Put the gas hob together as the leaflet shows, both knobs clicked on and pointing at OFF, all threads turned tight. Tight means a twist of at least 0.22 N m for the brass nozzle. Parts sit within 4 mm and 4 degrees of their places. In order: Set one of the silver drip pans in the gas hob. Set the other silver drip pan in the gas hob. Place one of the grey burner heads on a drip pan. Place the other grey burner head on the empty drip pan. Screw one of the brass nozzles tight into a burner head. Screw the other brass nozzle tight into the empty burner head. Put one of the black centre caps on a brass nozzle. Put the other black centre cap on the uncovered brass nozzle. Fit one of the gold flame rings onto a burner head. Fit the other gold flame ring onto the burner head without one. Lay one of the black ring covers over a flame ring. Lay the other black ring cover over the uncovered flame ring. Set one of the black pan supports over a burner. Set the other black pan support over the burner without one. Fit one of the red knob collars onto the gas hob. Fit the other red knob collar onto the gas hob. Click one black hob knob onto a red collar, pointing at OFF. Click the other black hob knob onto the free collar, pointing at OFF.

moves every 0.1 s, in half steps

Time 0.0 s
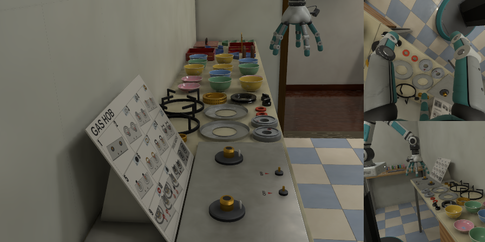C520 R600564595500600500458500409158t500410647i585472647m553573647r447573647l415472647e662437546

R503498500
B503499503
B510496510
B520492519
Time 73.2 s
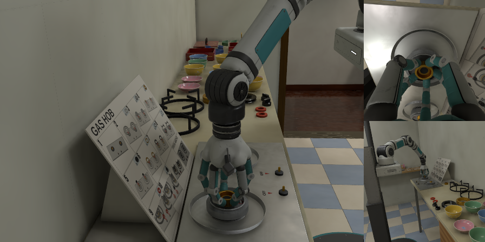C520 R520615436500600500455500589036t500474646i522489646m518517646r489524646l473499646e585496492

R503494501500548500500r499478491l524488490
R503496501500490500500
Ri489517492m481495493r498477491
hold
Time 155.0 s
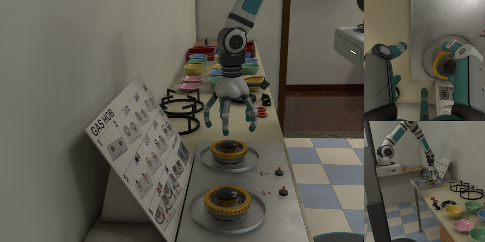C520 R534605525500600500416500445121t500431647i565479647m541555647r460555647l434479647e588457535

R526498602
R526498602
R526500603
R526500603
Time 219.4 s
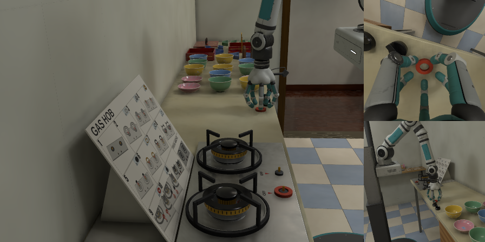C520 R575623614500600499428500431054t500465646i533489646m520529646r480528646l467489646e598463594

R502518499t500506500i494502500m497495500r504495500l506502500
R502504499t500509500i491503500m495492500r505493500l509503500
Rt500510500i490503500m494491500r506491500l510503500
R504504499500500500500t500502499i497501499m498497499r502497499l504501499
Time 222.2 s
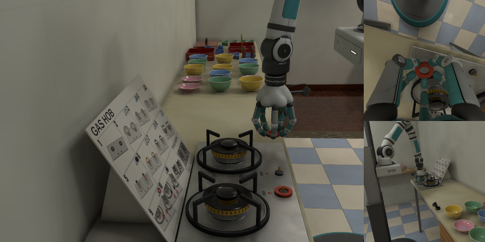C520 R564612516500600500428500431039t500473646i526491646m516523646r484522646l473491646e594452529

R489490397
R489490397
R491492397
R491498397
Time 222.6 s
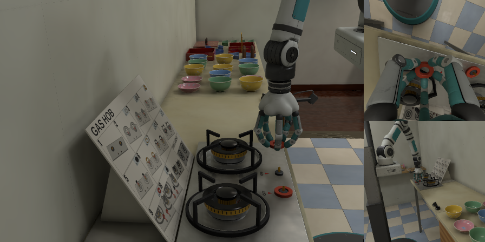C520 R562610492500600500428500431039t500473646i526491646m516523646r484522646l473491646e598454516

R491506407
R494518427
R495528453
R499536479
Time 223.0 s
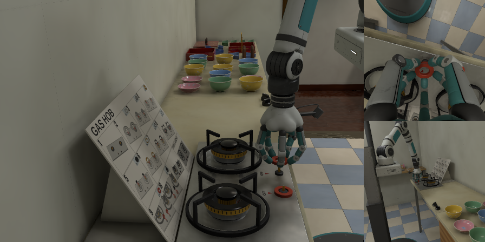C520 R560615478500600500428500431039t500473646i526491646m516523646r484522646l473491646e597461507

R501532497
R503518503
Rt500504498m497495498r504496498l505501498
R503498501
R501498502
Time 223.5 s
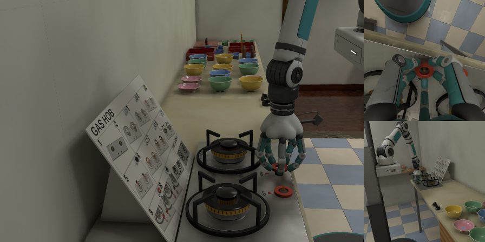C520 R560619477500600500428500431039t500473646i526491646m516523646r484523646l473491646e595464505

hold
hold
R503500501
R503502503
R501506504
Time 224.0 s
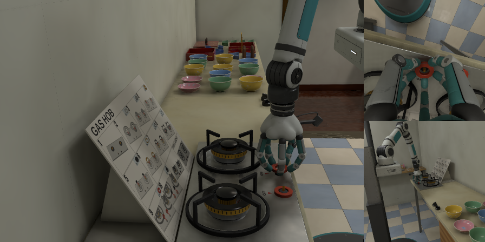C520 R560620478500600500428500431039t500473646i526491646m516523646r484523646l473491646e594465505

R501508504
R503510501
R503510501
R503506501
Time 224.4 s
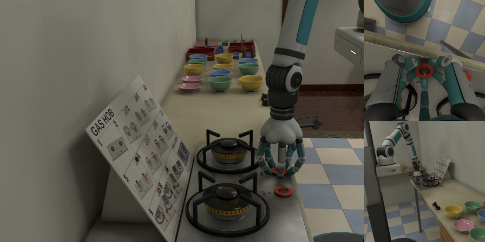C520 R560623478500600500428500431039t500473646i526491646m516523646r484523646l473491646e593467504

R501504502
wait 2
Rt500503499i496502498m498496498r502496498l504500498
Rt500501500i499501500m499499500r501499500l501500500
Rt500499500i501500500m500501500r500501500l499500500
Rr500501500
R503500501t500499500i501500500m501501500r499501500l499500500
R503496501t500499500i501500500m501501500r499501500
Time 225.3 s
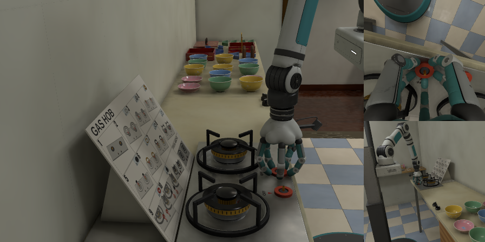C520 R560623478500600499428500431042t500471646i527491646m517524646r484523646l472491646e593467504

R503480501t500496500i503499500m502503500r498503500l497499500
R501464504t500499500i501499500m501501500r499501500l499499500
R504460516t500499500i501500500r499501500
R508466533i501500500l499500500
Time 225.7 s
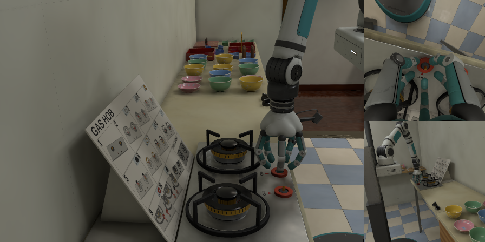C520 R560617479500600499428500431046t500469646i529490646m519525646r482525646l471490646e596462506

R513476562t500499500
R516486588m500501500
R517492602r499501500
R520494608
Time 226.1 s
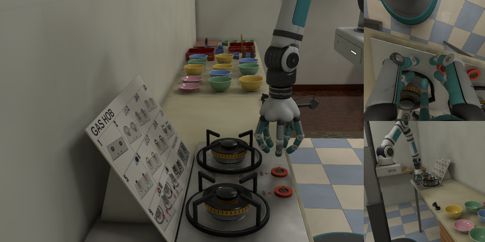C520 R563614496500600499428499431047t500469646i530490646m519526646r482525646l470490646e596456516

R520496610
R520496608
R518496609
R518498609
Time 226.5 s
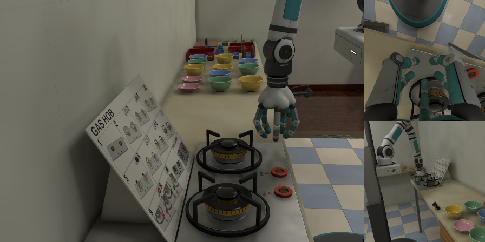C520 R567613520500600499428499431048t500469646i530490646m519526646r481526646l470490646e594452530

R520498608
R520496608
R520496610
R518498611
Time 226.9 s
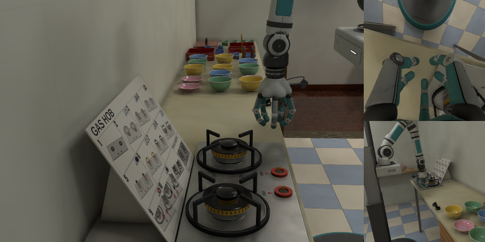C520 R571613544500600499428499431048t500468646i530490646m519526646r481526646l470490646e593451546

R518498611
R518496611
R518496609
R518498609
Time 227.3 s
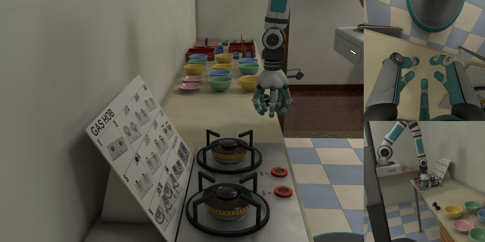C520 R574612568500600499428499431048t500468646i530490646m519526646r481526646l470490646e596450563

R518498611
R518498611
R518496611
R518496609
